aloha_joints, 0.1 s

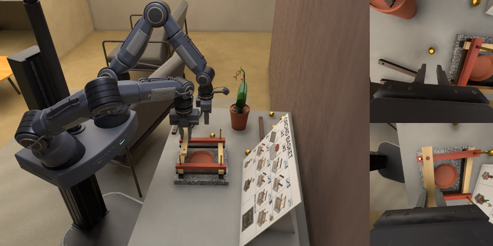R joints -26 68 35 72 -50 71 -43, 435 165 167, 0 0 -100, 90 43 0, 19. L joints 11 32 -16 105 -16 36 14, 422 371 112, 1 0 -100, 44 -90 0, 27. Torso joints 572. Base. Camera 955 -640 937, -44 68 -59, 86 50 -6
[0.193, 0.553, -0.281, 1.834, -0.285, 0.637, 0.247, 0.24, -0.447, 1.186, 0.603, 1.264, -0.867, 1.238, -0.752, 0.17, 0.572, 0.000, 0.000, 0.000]

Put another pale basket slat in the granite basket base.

[0.192, 0.552, -0.282, 1.835, -0.285, 0.637, 0.248, 0.24, -0.444, 1.172, 0.602, 1.298, -0.867, 1.224, -0.735, 0.00, 0.572, 0.000, 0.000, 0.000]
